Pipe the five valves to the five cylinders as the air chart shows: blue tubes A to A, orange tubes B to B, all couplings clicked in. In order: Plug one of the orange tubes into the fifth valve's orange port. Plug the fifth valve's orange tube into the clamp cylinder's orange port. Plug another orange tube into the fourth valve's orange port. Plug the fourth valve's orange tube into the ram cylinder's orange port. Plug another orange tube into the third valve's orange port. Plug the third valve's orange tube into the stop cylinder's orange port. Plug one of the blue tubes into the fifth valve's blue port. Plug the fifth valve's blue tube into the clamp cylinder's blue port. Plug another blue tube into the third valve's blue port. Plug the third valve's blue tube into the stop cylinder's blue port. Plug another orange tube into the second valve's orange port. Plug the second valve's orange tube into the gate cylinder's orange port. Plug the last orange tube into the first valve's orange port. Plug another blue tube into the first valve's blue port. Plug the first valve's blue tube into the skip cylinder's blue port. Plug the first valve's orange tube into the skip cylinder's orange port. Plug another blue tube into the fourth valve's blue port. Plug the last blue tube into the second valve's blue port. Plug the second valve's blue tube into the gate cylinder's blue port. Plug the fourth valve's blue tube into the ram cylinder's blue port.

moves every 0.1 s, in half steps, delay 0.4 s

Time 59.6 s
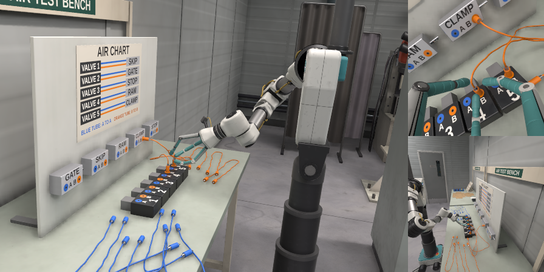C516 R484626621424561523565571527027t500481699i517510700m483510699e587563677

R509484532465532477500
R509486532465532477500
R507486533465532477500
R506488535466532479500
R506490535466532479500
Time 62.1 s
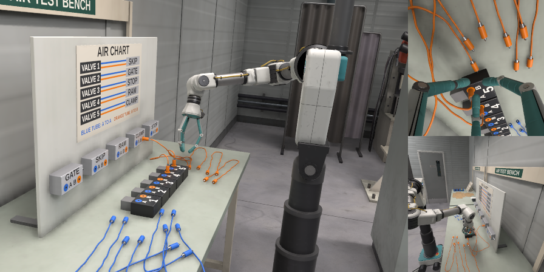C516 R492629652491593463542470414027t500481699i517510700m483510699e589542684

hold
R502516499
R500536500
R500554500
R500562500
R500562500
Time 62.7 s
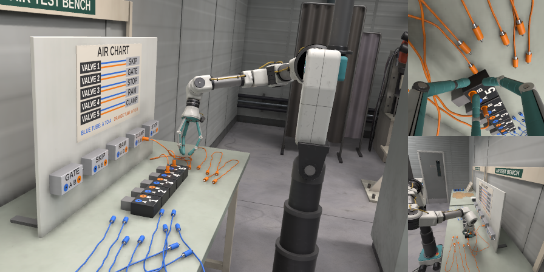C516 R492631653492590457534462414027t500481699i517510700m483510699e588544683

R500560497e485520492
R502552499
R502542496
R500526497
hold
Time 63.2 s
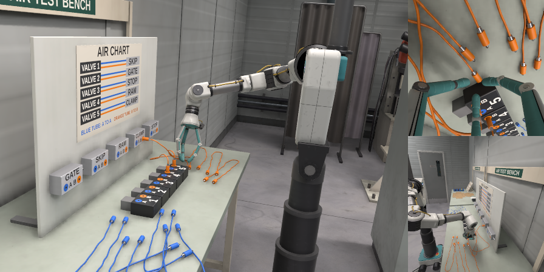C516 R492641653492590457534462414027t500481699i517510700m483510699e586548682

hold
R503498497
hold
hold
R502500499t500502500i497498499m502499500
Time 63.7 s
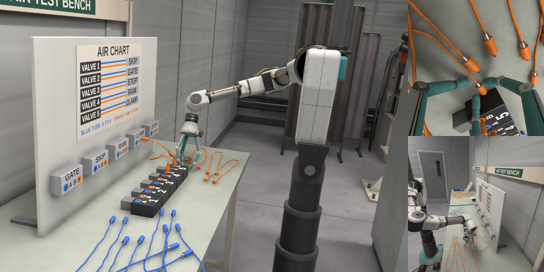C516 R491649653492590457534462414027t500481699i517510700m483510699e584550681

R502504499t500504500i495497499m504498500
R500506497t500504500
R502506496t500504500i496498500m504498500
R502504496t500503500i497498500m504498500
Rt500503501i497498500m504498500
Rt500502501i496498500m504498500
Rt500502501i501500500m499500500
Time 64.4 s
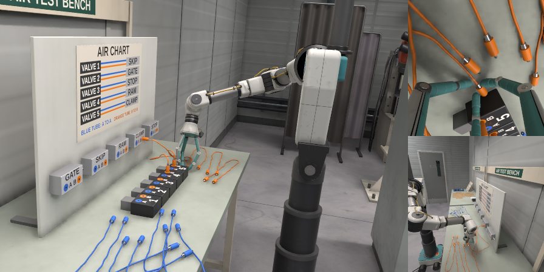C516 R491650654492590457534462414018t500486699i513508699m486508699e584550681

Rt500504501
hold
Rt500505500
Rt500505500
R502494496t500502499i498499499m502499499
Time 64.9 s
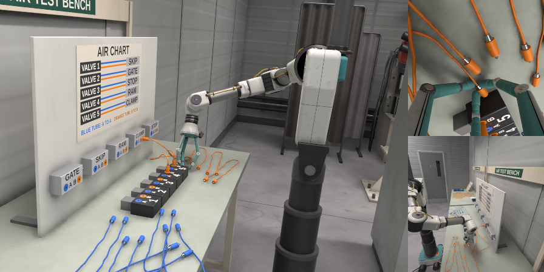C516 R491650654492590457534462414010t500491699i510506700m489506700e583551681

R502488496t500508496i489493496m511494496
R500476494t500515493i479488492m520489492
R502464496t500517493i478487491m520489492
R502448496t500511496i485491494m512495496
R502432496t500506498i493495497m504499499
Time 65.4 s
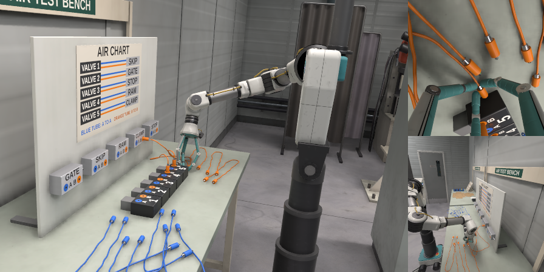C516 R492651654492590457534462414009t500496700i513507700m488507699e583551681

R500418497
R500416497m504499499
R502436499
hold
R503484497
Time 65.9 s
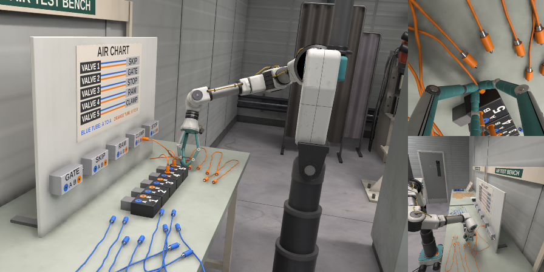C516 R492644653492590457534462414000t500499698i508506699m494502697e585548682

hold
hold
hold
R499470493500510503500
R495444488500520506500
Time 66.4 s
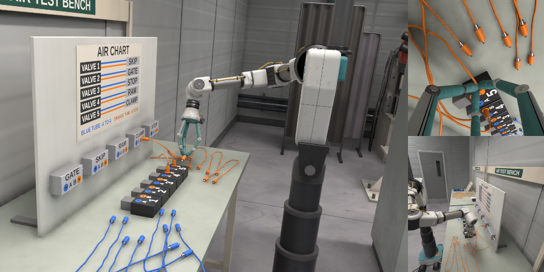C516 R492633653492590457534462414001t500499698i509506699m492503698e587544683

R489418478499532508500
R484408466498540510500
R477408454496544511500
R472412448495548512500
R466418442495548512500
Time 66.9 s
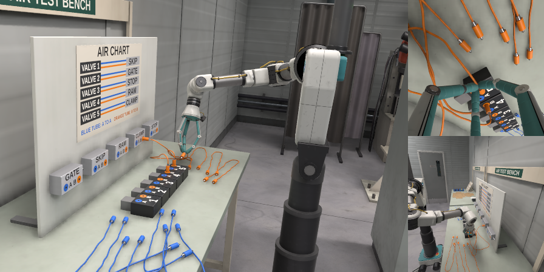C516 R491628653488590458530462412001t500499698i509506699m492503698e589543684

R464422439495548512500
R460424434495548512500
R459430430495548512500e501492502
R455436425495550512500
R454442421495550512500
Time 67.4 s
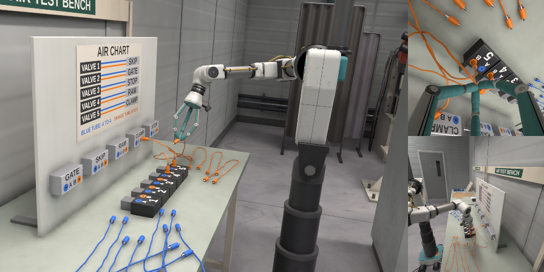C516 R484612645469587462505462408001t500499698i509506699m492503698e597537686

R450450417495550512500
R447456414495548512500
R445468410496548514500
R445482408495550515500
R452504407495550515500
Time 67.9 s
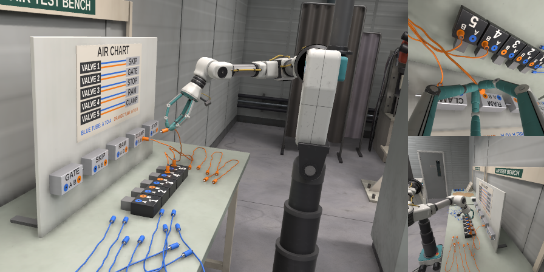C516 R474599632452584473478459412001t500499698i509506699m492503698e595537686

R462526409495550515500
R479552420496550514500e432590451
R497572434496550514500
R507588452496550514500
R507596468496548514500
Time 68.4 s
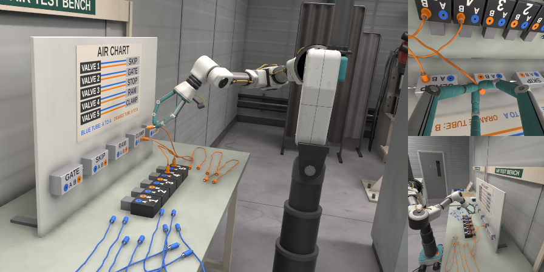C516 R463595616439578489454454424001t500499698i509506699m492503698e580547681

R490592485496544511500
R472582498498536510500
R458560507498524507500
R457540508
R468520506
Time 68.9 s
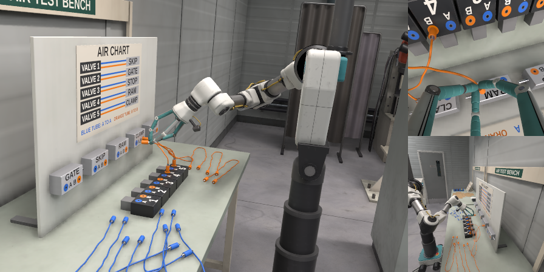C516 R461610607432573508436447444001t500499698i509506699m492503698e569566670

hold
hold
hold
hold
R492490494501502502500
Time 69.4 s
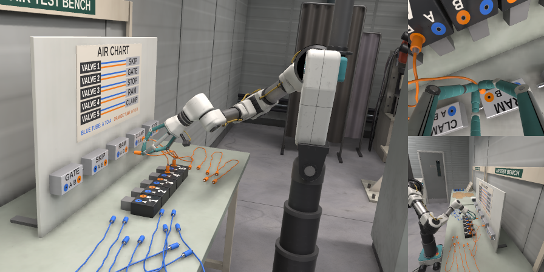C516 R454621609431571517431444454001t500499698i509506699m492503698e566576663

R484486490501504502500
R475482490501506502500
R474486494501506502500e475494490
R478490495
R482494500
R484496500
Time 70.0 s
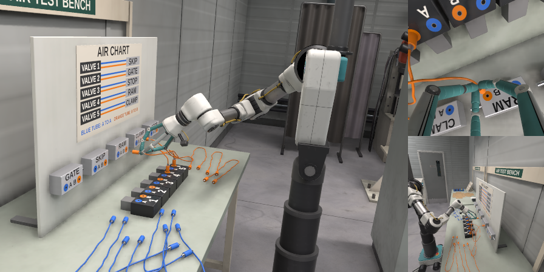C516 R452620609431570518431444455001t500499698i509506699m492503698e564576662

R484496500
hold
hold
hold
hold
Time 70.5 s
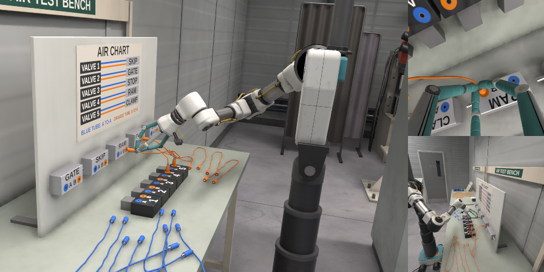C516 R448618609431570519430444456001t500498698i509506699m492503698e560576660

R493496501497500490500
R488494502495502478500
R486490502492502470500
R484490500493502467500
R480488501494500474500
R477490501
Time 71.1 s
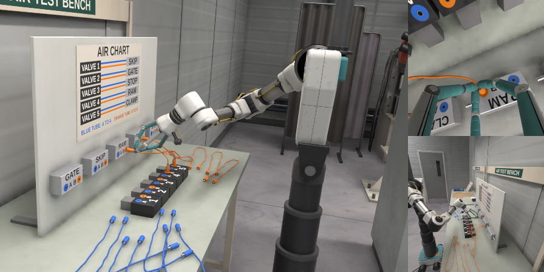C516 R447618609432571519430444456001t500498699i509505699m492503698e559576659

R476490502
R474490504
hold
R487496500t500510497i489499498m507498498
Rt500512496i487500497m508498497
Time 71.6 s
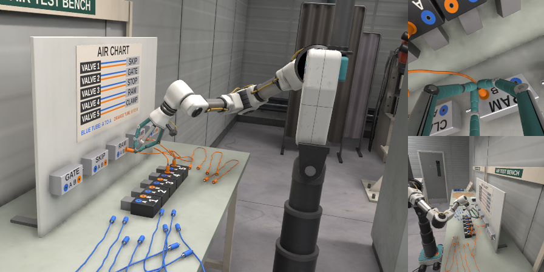C516 R446618609446583516420456459002t500495699i510503698m493500697e552571657

Rt500513495i486499496m509497496
Rt500514495i484498496m510496496
Rt500515494i483498495m511496495
Rt500517493i481497494m512495495
Rt500518493i480496493m513494494
Rt500519493i479495493m514493494
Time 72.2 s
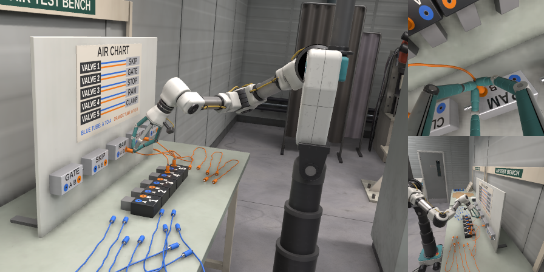C516 R444617609448584515420457459002t500494700i512499698m495501697e550570657

R486496502t500520492i477495492m515493493
R484496503t500521491i476494491m516492492
Rt500522491i475493490m517491492
R484496503
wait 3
R483494501
R479494503
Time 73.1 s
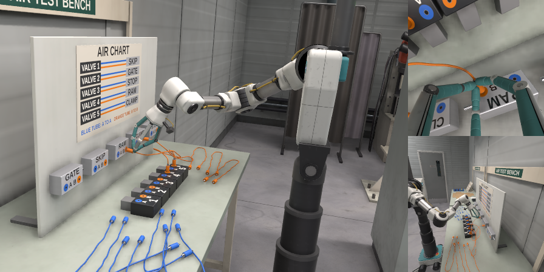C516 R444617610448584515419458459001t500494700i512498698m497501696e550570657

hold
hold
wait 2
R482490500t500520492i478498493m510494495
R479488500t500515495i485502497m503498499
Rt500511497i489505499m498500501
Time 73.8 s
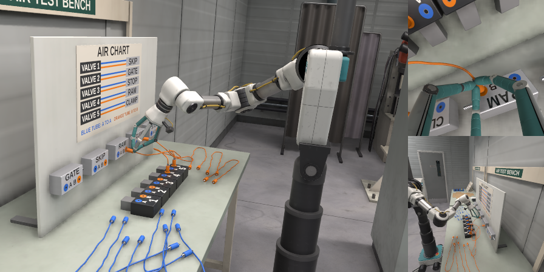C516 R444617610448584515419458459002t500493700i513496697m499501696e549570656

R482490500
Rt500514496i487505498m500499500
Rt500514495i486503497m503498498
Rt500515495i485502496m505497498
Rt500512496i489504498m500499500
Rt500513495i487503497m501498499
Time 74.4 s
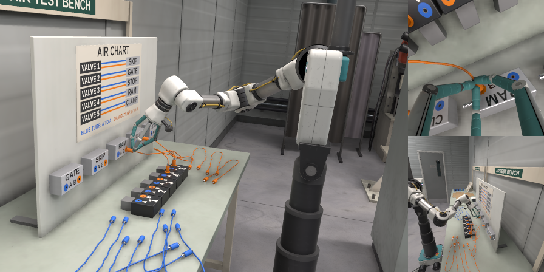C516 R443616609448584515419458459003t500492701i513496698m498502697e548570656

Rt500514495i486503497m502497499
Rt500515495i484502496m504497498
R496498501t500516494i483501495m505496497
R504498499t500517494i482500495m506495497
R509498498t500518493i480499494m507494496
R510498497t500518493i479498493m508493496
Rt500518492i478496492m509492495
R507498496t500518493i477494491m510490495
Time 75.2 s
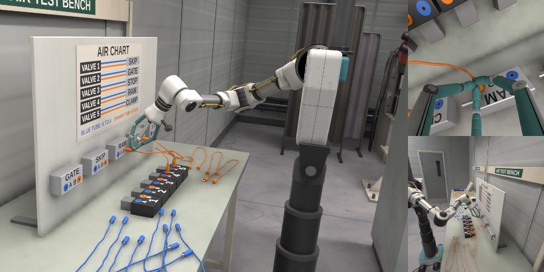C516 R442616609448584515419457459002t500493700i513497698m499502696e548570656

Rt500518492i476492490m510489494
R504498499t500513495i484496494m506490497
Rt500507498i491499497m499493500
Rt500504498i494501498m496495501
Rt500505498
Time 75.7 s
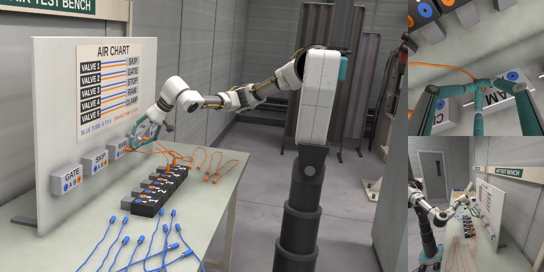C516 R444616609447583515420456459000t500499698i508500698m502506695e550570657

hold
Rt500503498i494501498m497496500
Rt500495500i500504500m492499502
Rt500486501i506507501m487502503
Rt500484501i508508502m485503503
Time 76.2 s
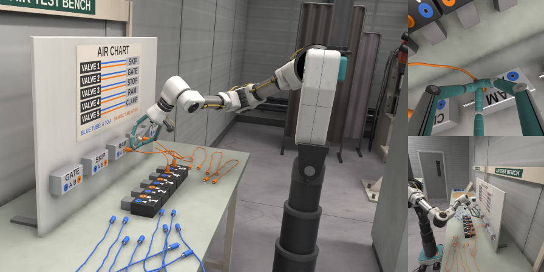C516 R444616610447583516420456459000t500498699i509501698m499507696e550570657

hold
hold
Rm499501500
hold
hold
hold
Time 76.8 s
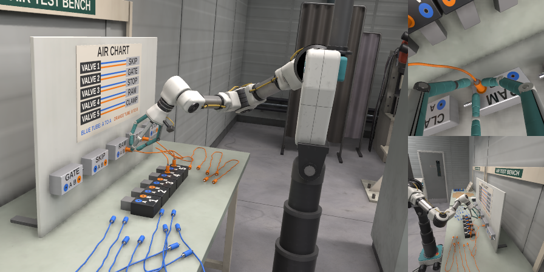C516 R444616610447583516420456459025t500481700i517509700m483509699e550570657

R505490496
R512476495
R523458496
R536440499e508474522
R545432506502496499500
R552432518503488497500
R557440533505476496500
R560454549506464495500
R562466560508456494500
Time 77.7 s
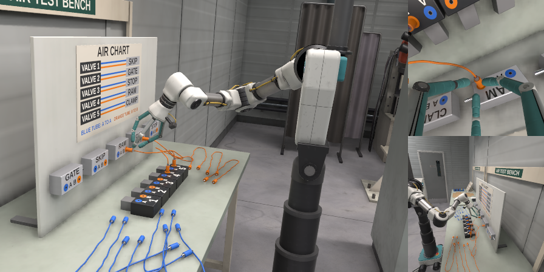C516 R447611609447583516420456459026t500481700i517509700m483510699e551569659

R560480567508452494500
R558490571508452494500
R557498573506450492500
R557504573506450492500
R554506572506450492500
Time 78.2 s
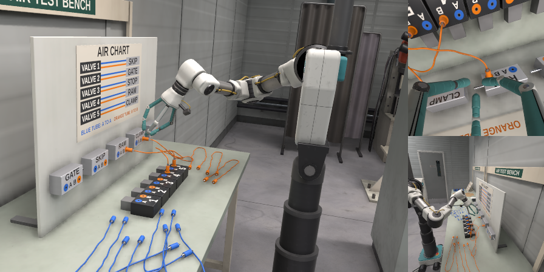C516 R457600616446584510427460445026t500481700i517509700m483510699e561560670

R554512572508450494500
R552514574508450494500
R554518572508450494500
R553520571508450494500
R551524569508452494500
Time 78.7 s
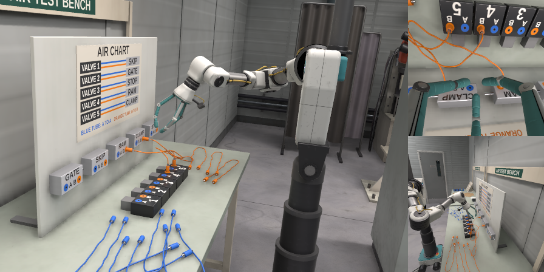C516 R468601630450586496448466422026t500481700i517509700m483510699e581549681

R550528568508450494500
R550530568508450494500
R549534566509450492500
R547536565509450492500
R546542563509450492500
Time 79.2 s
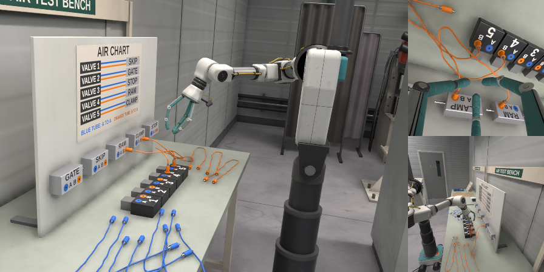C516 R479605644457589485475472407026t500481700i517509700m483510699e596539685

R543548560508450494500
R540554556508450494500
R536560548508450494500
R529568541509450492500
R523572530509454492500
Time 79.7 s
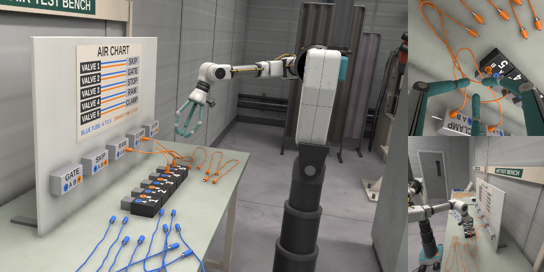C516 R488612656467592477507478403026t500481700i517509700m483510699e603535686

R516574518508460494500
R511560509506470495500
R505538503503482497500
hold
hold
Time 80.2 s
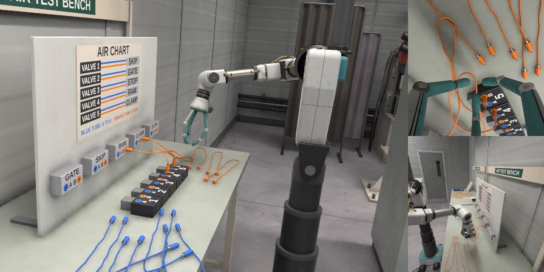C516 R496625666480594472538481409026t500481700i517509700m483510699e600537686

R502498496
hold
hold
hold
R502516499e494500500
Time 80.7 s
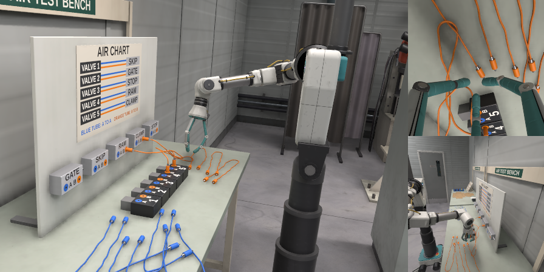C516 R497633668486595472549482415026t500481700i517509700m483510699e597541685

R502534499500502500500
R503552497500504500500
R502556499
R503558497503504500500
R503556497503504500500
R503550497
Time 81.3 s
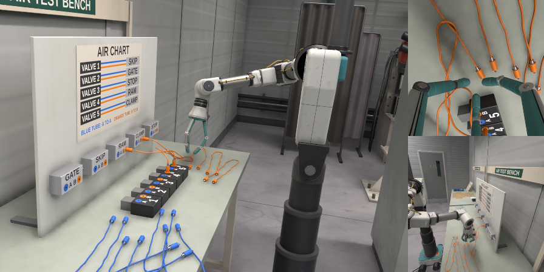C516 R497635668486595472549482415026t500481700i517509700m483510699e596541685

R503540497501504502500
R503526497500504500500
hold
hold
hold
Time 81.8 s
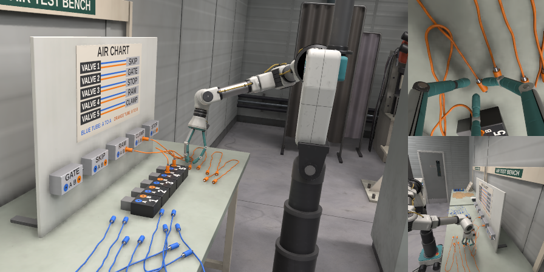C516 R497647668485595473547483413026t500481700i517509700m483510699e595545684

hold
R502500496t500505500i495497500m504498500
hold
R500502497t500505500i495497500m504498500
Rt500505500i495497500m504497500
Ri495497500m504497500
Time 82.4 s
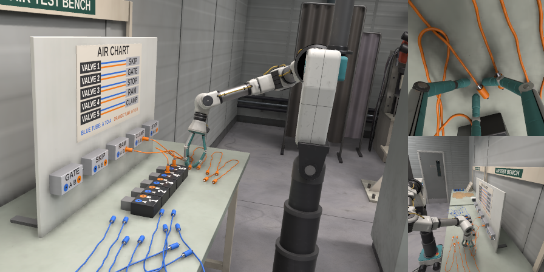C516 R497650668485595473545482412026t500481699i517509700m483510699e594547683

R502500496t500504500i499500500m499500500
Rt500505500m500501499
Rt500505500
R502500496t500505500
Rt500506500m500501500
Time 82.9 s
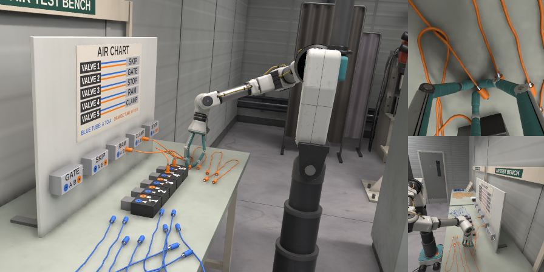C516 R497650668485595473545482412012t500489699i510506700m487506700e594547683

Rt500506500
Rt500506500
R502496496t500505498i495496498m505497499
R502490496t500512495i485490494m515491495
R502478496t500518491i477484489m523487490
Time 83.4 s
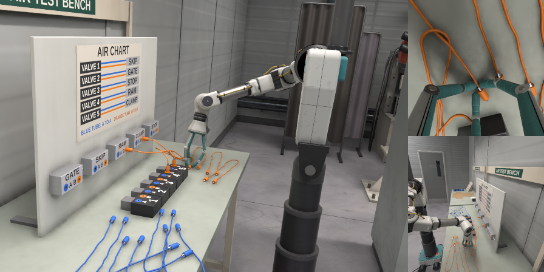C516 R497651668485595473545482412010t500495700i510507700m486508699e594547683

R502466499t500516492i479485490m518491492
R502448499t500512495i485489494m508497497
R502432499t500507497i492493497m501501500
R500418497
R503416497m502500500
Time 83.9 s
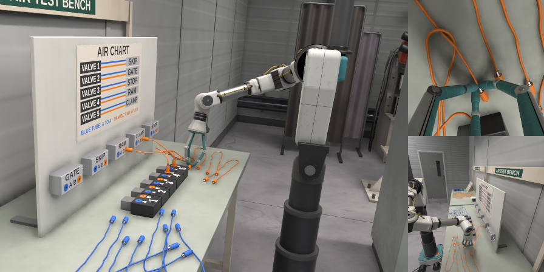C516 R497649668485595473545482412000t500499699i508507699m496501696e594547683

R502436496
R502460499
hold
hold
hold
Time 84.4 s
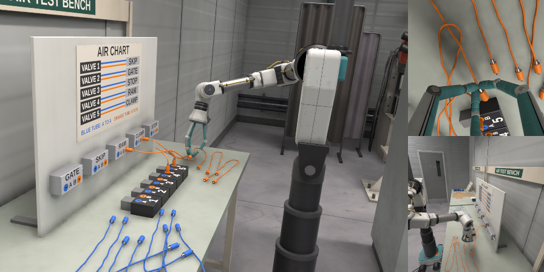C516 R497636668485595473545483412000t500499699i508507699m494502697e597542685

hold
R500472487508494503500
R497446479516490507500
R496426461529482512500
R494420450536478514500
R492424436540474516500
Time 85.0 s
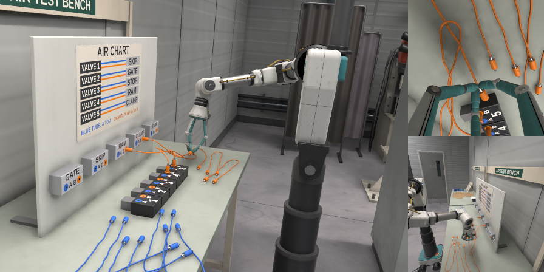C516 R497633668485595473545482412000t500499699i508507699m494502697e598540685

R489430428541472517500
R488436421542472519500
R487442417542472519500
R484448414542472519500e468518496
R483452412542472519500
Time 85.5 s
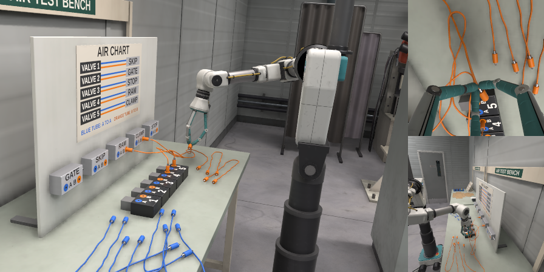C516 R496622663480597488555501417000t500499699i508507699m494502697e600537686

R482458411542472519500
R482464408542474519500
R481470406542474519500
R478476406544474518500
R476482404544472518500
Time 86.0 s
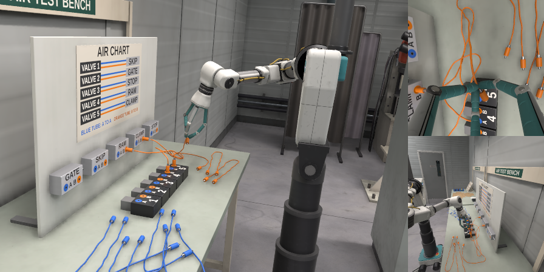C516 R492611649468594511568531433000t500499699i508507699m494502697e595540685

R475488406544472518500
R475496406542472519500
R475504406542474519500
R473512407542474519500
R472520408542472519500e427550439
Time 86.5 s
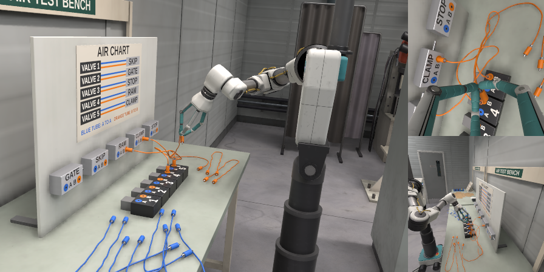C516 R487605633454583530572555459000t500499699i508507699m494502697e579552679

R473528413544472518500e434544441
R473536416544472518500e439538441
R475546421542472519500
R475554427542472519500
R478564437537474516500
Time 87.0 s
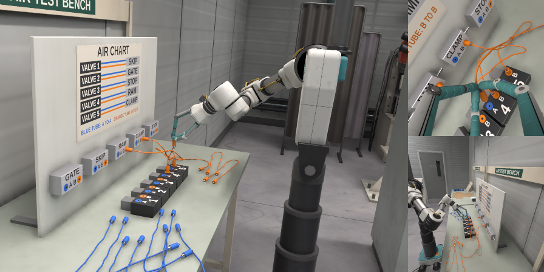C516 R480605616438566542569571491000t500499699i508507699m494502697e562565667

R481570447530478514500i491492497
R489568462521486509500
R493560477
R498540488
hold
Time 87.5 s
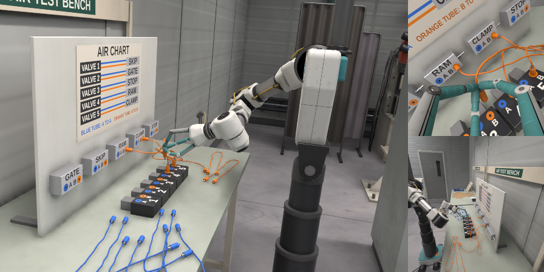C516 R474613601423545545559577524000t500499699i508507699m494502697e551573655

hold
hold
hold
R502510496507500499500
R502522496512500498500
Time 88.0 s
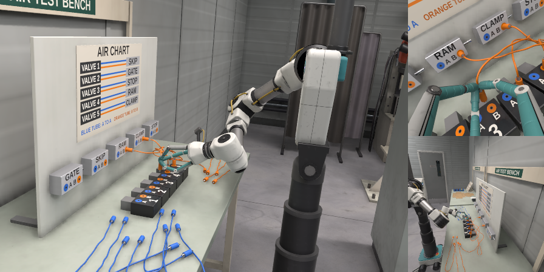C516 R472623597418538544554577535000t500499699i508507699m494502697e549578650

R502532493519500497500
R502534493519500497500
R502528493514500498500
R503522497
R503516497
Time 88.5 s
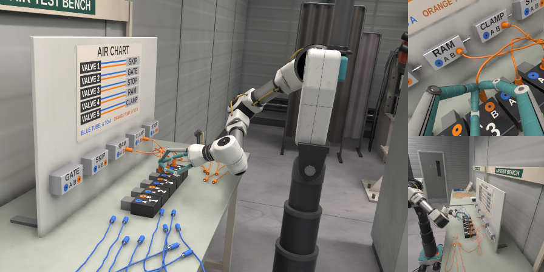C516 R472625597419537545555575537000t500499699i508507699m494502697e549578649

R502514499
R500510497
hold
hold
R502502499
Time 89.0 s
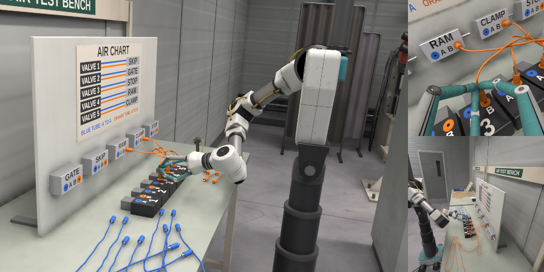C516 R472630596419534548555572543000t500499699i508507699m494501697e548581646

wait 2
R500500500493500485500
R500498500486500475500e499474527
R500504500485500473500
R504512499
R506518498
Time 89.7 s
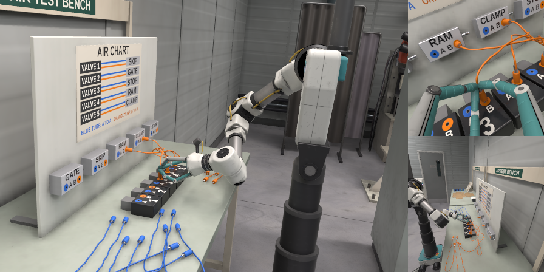C516 R472631596419534548555572543000t500499699i508507699m495501697e548581646

R507522496
R506520498
hold
hold
hold
